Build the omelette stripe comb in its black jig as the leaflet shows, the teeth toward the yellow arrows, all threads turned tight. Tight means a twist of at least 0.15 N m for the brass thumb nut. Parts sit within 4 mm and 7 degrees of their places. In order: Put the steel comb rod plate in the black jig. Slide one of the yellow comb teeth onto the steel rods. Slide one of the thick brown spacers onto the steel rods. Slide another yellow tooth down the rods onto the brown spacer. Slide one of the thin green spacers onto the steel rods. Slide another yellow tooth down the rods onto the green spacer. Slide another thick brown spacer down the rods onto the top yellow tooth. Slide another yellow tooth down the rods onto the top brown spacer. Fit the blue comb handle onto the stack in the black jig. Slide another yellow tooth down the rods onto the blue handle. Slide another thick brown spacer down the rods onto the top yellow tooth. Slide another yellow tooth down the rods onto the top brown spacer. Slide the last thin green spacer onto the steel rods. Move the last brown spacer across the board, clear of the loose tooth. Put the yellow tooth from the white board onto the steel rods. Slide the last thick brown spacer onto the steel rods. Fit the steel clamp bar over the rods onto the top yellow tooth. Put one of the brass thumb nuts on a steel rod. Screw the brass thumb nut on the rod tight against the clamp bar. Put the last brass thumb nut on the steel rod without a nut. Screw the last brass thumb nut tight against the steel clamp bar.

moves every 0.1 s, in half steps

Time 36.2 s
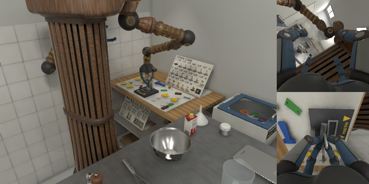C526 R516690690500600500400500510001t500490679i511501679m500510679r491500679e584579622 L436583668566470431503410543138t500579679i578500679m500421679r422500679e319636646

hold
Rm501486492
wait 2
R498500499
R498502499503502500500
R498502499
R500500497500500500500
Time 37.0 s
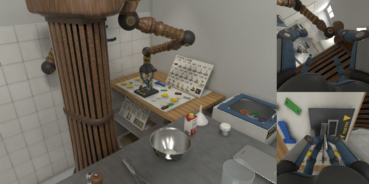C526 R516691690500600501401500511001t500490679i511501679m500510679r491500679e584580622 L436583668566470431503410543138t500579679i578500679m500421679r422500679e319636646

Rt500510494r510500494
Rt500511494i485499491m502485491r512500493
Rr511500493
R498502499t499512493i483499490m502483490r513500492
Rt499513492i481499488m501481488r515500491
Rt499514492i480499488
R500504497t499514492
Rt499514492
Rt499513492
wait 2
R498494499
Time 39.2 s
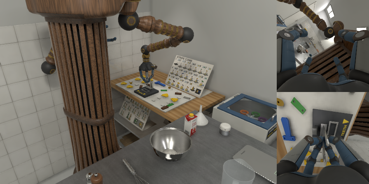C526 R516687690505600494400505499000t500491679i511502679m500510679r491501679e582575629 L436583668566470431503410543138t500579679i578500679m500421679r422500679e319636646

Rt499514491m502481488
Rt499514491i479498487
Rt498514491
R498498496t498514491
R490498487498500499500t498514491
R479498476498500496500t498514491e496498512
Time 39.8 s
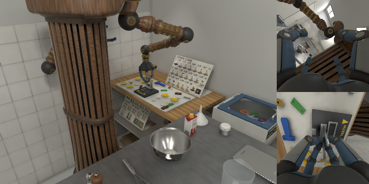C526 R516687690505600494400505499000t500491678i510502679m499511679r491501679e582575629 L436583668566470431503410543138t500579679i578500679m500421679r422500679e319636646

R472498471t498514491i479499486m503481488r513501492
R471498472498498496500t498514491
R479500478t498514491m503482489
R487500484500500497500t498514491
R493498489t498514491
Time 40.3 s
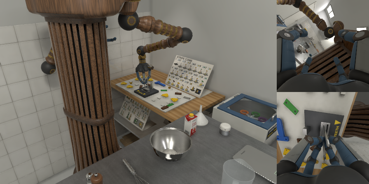C526 R510687683508599493400508498000t500491678i510502679m500511680r491501679e581576631 L436583668566470431503410543138t500579679i578500679m500421679r422500679e319636646

R495498493500500497500t498514491
R491500495500500490500t498514491
R485504496502498484500t498514491
R487506497504498485500t498514491
R492506497502500491500t498514491r512500493
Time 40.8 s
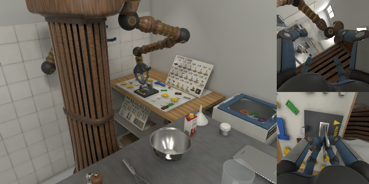C526 R507688682517598495402517498000t500491678i510502679m500511680r491501679e577578637 L436583668566470431503410543138t500579679i578500679m500421679r422500679e319636646

R498504496501500496500t498514491
R500504497t498514491
Rt498514491
R497500498t498514491
R493500499t498514491i478498486
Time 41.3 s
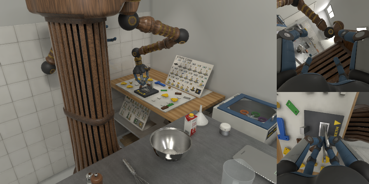C526 R507690682519598495402519498000t500491678i510502679m500511680r491501679e576579638 L436583668566470431503410543138t500579679i578500679m500421679r422500679e319636646

R491500498t498514491
R491498498t498514491
R493498499t498514491
R498498499498502506500t498514491
R506500499499502512500t498514491
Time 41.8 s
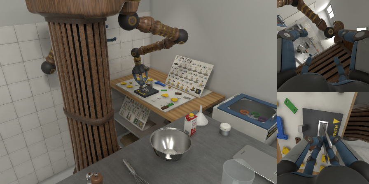C526 R505690682519598495402518498000t500491678i510502679m500511680r490501679e576580638 L436583668566470431503410543138t500579679i578500679m500421679r422500679e319636646

R511500499497500513500t498514491i478499485
R511500499496500515500t497514491
R511502499497500513500t497514491
R510500500499500512500t497514491
R508500499t497514491
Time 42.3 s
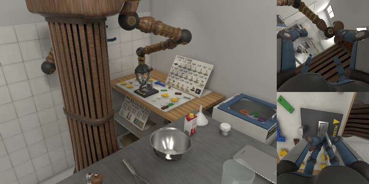C526 R508690683505600492400505498000t500491678i510502678m500511680r490501679e580579631 L436583668566470431503410543138t500579679i578500679m500421679r422500679e319636646

R507502498500500503500t497514491
Rt497514491
Rt497514491
Rt497514491
Rt497514491
Rt498511493i483499489m502486492r510500494
Rt499504498i494500497m501495498r503500499
Rt500499500i501500500m500501500r499500500
Rt500499500i501500500m500501500r499500500
Rt500498499i502500499m500502499r498500499
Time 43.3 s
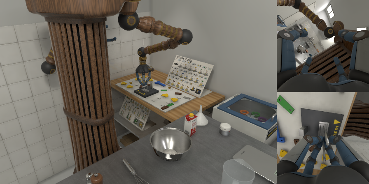C526 R509691683504600492400504498004t500489679i512502679m499513680r489501679e581579629 L436583668566470431503410543138t500579679i578500679m500421679r422500679e319636646

Rt500498499i502500499m500502499r498500499
Rt500494500i506500500m500506500r494500500
Rt500489500i511499500m501511499r488499500
Rt500485501i515498501m501515500r484499501
Rt500487501r487499501
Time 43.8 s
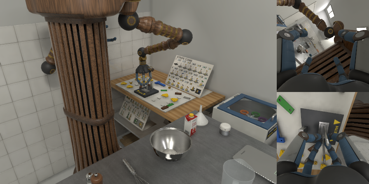C526 R509691683504600492400504498029t500476679i524501678m500524679r476500678e581579629 L436583668566470431503410543138t500579679i578500679m500421679r422500679e319636646

Ri508499501
Rt500497500r496500500
hold
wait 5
R498496499
R500480497502500501500
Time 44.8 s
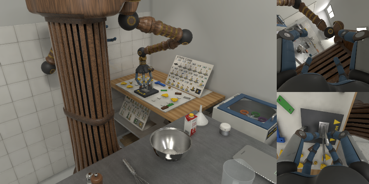C526 R509691683504600492400504498039t500471679i530500679m500529679r470500679e581579629 L436583668566470431503410543138t500579679i578500679m500421679r422500679e319636646

R500460497503500502500
R500444497506500502500e515466491
R500434497506500502500
R500432497505500504500
R501434498505500504500
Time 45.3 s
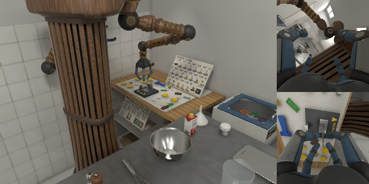C526 R509675683502600497400502498039t500471679i530500679m500529679r470500679e585570625 L436583668566469431503410543138t500579679i578500679m500421679r422500679e319636646

R500448497503500502500
R500466497502500501500
R498480499502500501500
R500488500
hold
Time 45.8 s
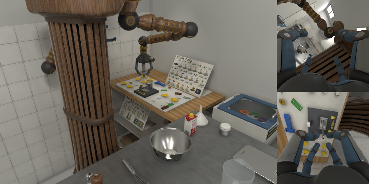C526 R509666683500600499400500498039t500471679i530500679m500529679r470500679e587565623 L436583668566470431503410543138t500579679i578500679m500421679r422500679e319636646

hold
hold
R499484504t500494500i505500500m500506500r495500500
R499472514500502500500t500489500i511500500m500511500r489500500
R499480540500504500500t500486500i514500500m500515500r486500500
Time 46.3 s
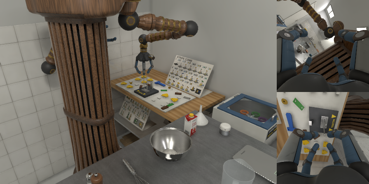C526 R509663686500600499400500499053t500463679i536500679m500536679r464500679e587564624 L436583667566470431503410543138t500579679i578500679m500421679r422500679e319636646

R501500564500504500500e484498543
R503518584500506500500
R502532591501508498500
R502546588503506500500
R503556584503506500500
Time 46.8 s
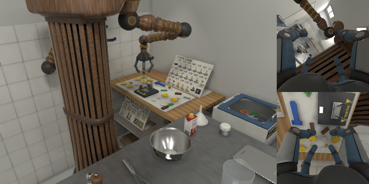C526 R510671709500600499400500505070t500456679i544500679m500545679r456500679e580568638 L436583668566469431503410543138t500579679i578500679m500421679r422500679e319636646

R504562579503506500500e460536550
R504562579503506500500e458532551
R504562579503506500500
R502562578504506498500
R502566565504506498500
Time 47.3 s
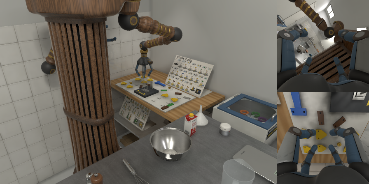C526 R510687730500600498401500510070t500456679i544500679m500545679r456500679e567579652 L436583668566470431503410543138t500579679i578500679m500421679r422500679e319636646

R503564548
R502552527504502501500
R503534510e485518506
R503520500
R502508497
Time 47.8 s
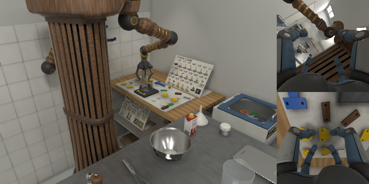C526 R511700737499600500401500512070t500456679i544500679m500545679r455500679e560586656 L435583668566470431503410543138t500579679i578500679m500421679r422500679e319636646

hold
R500500497
hold
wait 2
R502502497
R504508495501500498500
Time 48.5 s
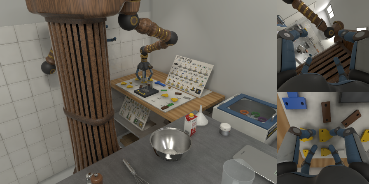C526 R511701737500600500401500512070t500456679i544500679m500545679r455500679e560586656 L435583668566469431503410543138t500579679i578500679m500421679r422500679e319636646

R503510492
R503510492
R502510494
R501510496
R500508497
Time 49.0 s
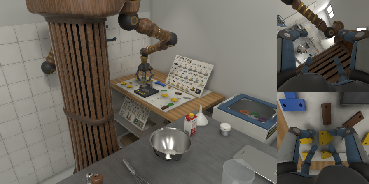C526 R512704737500600500401500512070t500456679i544500679m500545679r455500679e559588655 L435583668566470431503410543138t500579679i578500679m500421679r422500679e319636646

R500508497
R500508497
R501510498
R501510498
R500510497
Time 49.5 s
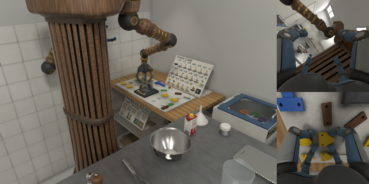C526 R512707737500600500401500512070t500456679i544500679m500545679r455500679e558590655 L435583668566469431503410543138t500579679i578500679m500421679r422500679e319636646

R500508497500498500500
R500498497500500500500i501500500
hold
hold
hold
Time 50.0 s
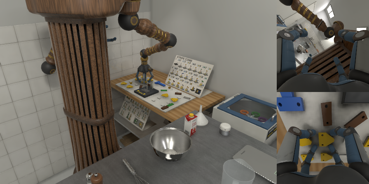C526 R511707737500600500401500512070t500456679i545500679m500545679r456500679e558590656 L436583668566469431503410543138t500579679i578500679m500421679r422500679e319636646

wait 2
Rt500503500i497500500m500497500r503500500
R500498497500498500500t500505500i495500500m500495500r505500500
Ri495500500m500495500
Rt500505500i495500500m500494500r505500500
Rt500505500i495500500m500495500r505500500
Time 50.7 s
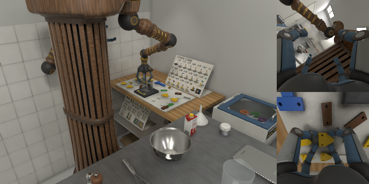C526 R511707737500600500401500511059t500461679i540500679m500540679r460500679e558590656 L435583668566469431503410543138t500579679i578500679m500421679r422500679e319636646

Rt500505500i495500500m500494500r505500500
Rt500505500i495500500m500494500r505500500
Rt500499500i499500500m500499500r505500500
Rt500503499i495500498m500495498r503500499
Rt500507497i488500495m500488495r509500496
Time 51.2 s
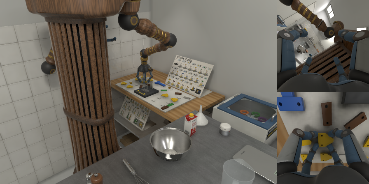C526 R511707737500600500401500511052t500464679i537500679m500536679r465500679e558590656 L435583668566469431503410543138t500579679i578500679m500421679r422500679e319636646

R501500498t500512495i482500492m500482492r515500493
Rt500513494i481500491m500481491r517501492
Ri481500492r514503494
Rm501481492r512505495
Rt500510496i481499492m502481492r511506495
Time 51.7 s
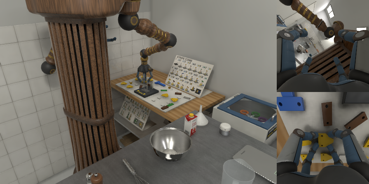C526 R511707737500600500401500511049t500467678i536501678m499536679r470497677e558590656 L435583668566469431503410543138t500579679i578500679m500421679r422500679e319636646

hold
hold
hold
Ri482499493m502481492r510507496
R501498496
hold
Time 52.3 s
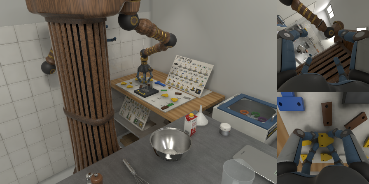C526 R511707737500600500401500511049t500467678i536500679m501536679r470498677e558590655 L435583668566469431503410543138t500579679i578500679m500421679r422500679e319636646

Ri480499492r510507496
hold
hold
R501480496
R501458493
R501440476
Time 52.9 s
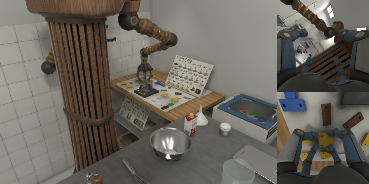C526 R512703736500600500401500511049t500467678i536500679m501536679r470499677e560588655 L435583668565469431503410543138t500579679i578500679m500421679r422500679e319636646

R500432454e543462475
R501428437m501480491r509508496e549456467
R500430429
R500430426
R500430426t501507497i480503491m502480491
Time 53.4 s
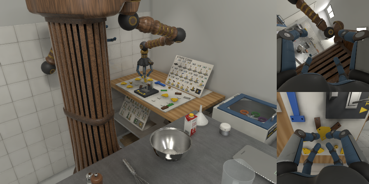C526 R511684720500600501401500512027t500475675i523499674m502522673r476505674e574578644 L436583668566469431503410543138t500579679i578500679m500421679r422500679e319636646

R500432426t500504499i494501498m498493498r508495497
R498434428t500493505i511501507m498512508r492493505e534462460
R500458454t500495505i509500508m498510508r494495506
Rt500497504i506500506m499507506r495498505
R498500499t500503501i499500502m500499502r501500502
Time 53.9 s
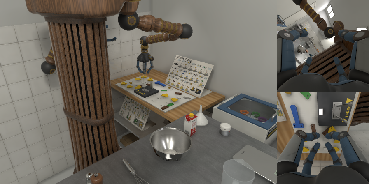C526 R512671706500600501401500511035t500472679i526500679m500526678r473500679e581570635 L436583667566470431503410543138t500579679i578500679m500421679r422500679e319636646

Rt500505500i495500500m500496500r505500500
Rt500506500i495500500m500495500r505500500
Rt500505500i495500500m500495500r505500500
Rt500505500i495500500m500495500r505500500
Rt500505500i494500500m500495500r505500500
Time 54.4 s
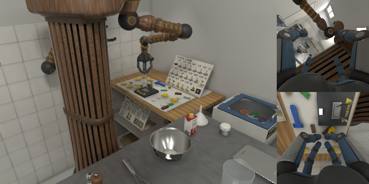C526 R511671706500600500401500511022t500479679i521500679m500521679r478500679e581570635 L436583668566470431503410543138t500579679i578500679m500421679r422500679e319636646

Rt500495500i505500500m500505500r496500500
Rt500488500i513500500m500512500r488500500
Rt500482500i519500500m500518500r483500500
Rt500482500i520500500m500519500r481500500
Rt500485500i516500500m500516500r484500500
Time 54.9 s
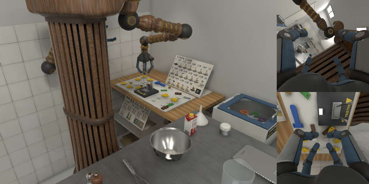C526 R511671706500600500401500511050t500464679i534500679m500534679r466500679e581570635 L436583668566470431503410543138t500579679i578500679m500421679r422500679e319636646

hold
hold
hold
Ri501500500
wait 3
R502486504500502500500
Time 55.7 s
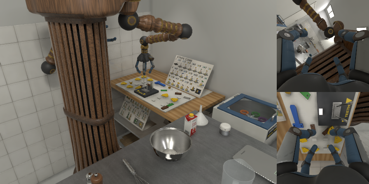C526 R511671706500600500401500511069t500455679i545500679m500544679r456500679e581570635 L436583668566470431503410543138t500579679i578500679m500421679r422500679e319636646

R506476512500504500500
R512494530500508500500
R517518549500514500500
R524536567500520500500
R529546579500524500500e469530536
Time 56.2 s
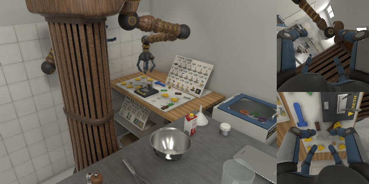C526 R515671715500600500402500520069t500455679i545500679m500544679r456500679e578573640 L436583667566470431503410543138t500579679i578500679m500421679r422500679e319636646

R531550583503524500500e464528543
R531550583503524500500e460530545
R531550583503526500500e453534547
R531552580502524497500e447534548
R527554569502520497500e447532545
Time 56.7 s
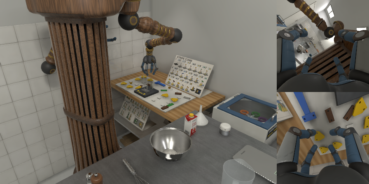C526 R524687741499600499410500544069t500455679i545500679m500544679r456500679e565581653 L436583668566470431503410543138t500579679i578500679m500421679r422500679e319636646

R521558554504518498500e450532537 L500500497
R512548533
R506534512504504498500
R503520500
R502510497
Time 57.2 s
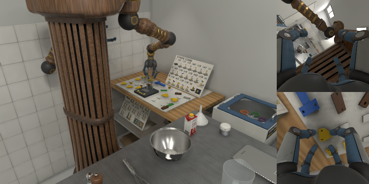C526 R527699749500600499415500552069t500455679i545500679m500544679r456500679e557588658 L435583668566469431503410543138t500579679i578500679m500421679r422500679e319636645

hold
hold
hold
R499512494500498500500
R502526491500496500500
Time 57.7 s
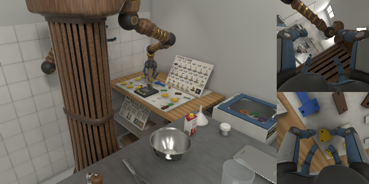C526 R527702749500600500414500551069t500455679i545500679m500544679r456500679e556589658 L435583668566469431503410543138t500579679i578500679m500421679r422500679e319636645

R502530491502496501500
R502526494t500503500i497500500m500498500r503500500
R500516497500500500500t500506500i495500500m500495500r505500500
R498508499i495500500r505500500
Rt500506500i495500500m500495500r505500500
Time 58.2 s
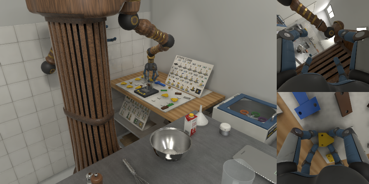C526 R528707749500600500413500550061t500460679i541500679m500541679r459500679e554592658 L436583668566470431503410543138t500579679i578500679m500421679r422500679e319636645

Rt500505500i495500500m500495500r505500500
Rt500506500i495500500m500495500r505500500
Rt500506500i494500500m500495500r505500500
Rt500501500i499500500m500501500r506500500
Rt500505498i493500497m500493497r506500497
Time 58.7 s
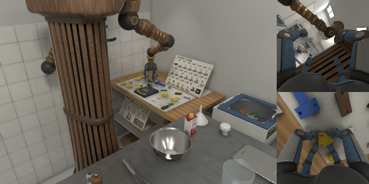C526 R528707749500600500413500550052t500466680i537500680m500537680r464500680e554592658 L436583668566469431503410543138t500579679i578500679m500421679r422500679e319636645

R500498497t500509495i486500494m500486494r513500494
R499482494t500513494i480500491m500480492r517501492
R499462492m500481492r514502494e519478495
R497448472500496500500t500510495m501480491r511504495e536468483
R491440450500492500500i481499492m501481492r509506496e548468469
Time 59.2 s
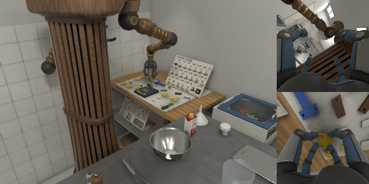C526 R527699745500600500412500548048t500469678i536501679m500536679r470497677e559588656 L435583668566469431503410543138t500579679i578500679m500421679r422500679e319636645

R486440430500488500500m502482492e554472454
R483444421499486502500t500509496r509507496e553472452
R483446418499486502500e550472450
R483444418499486502500e544470453
R481444417497486500500e540468455
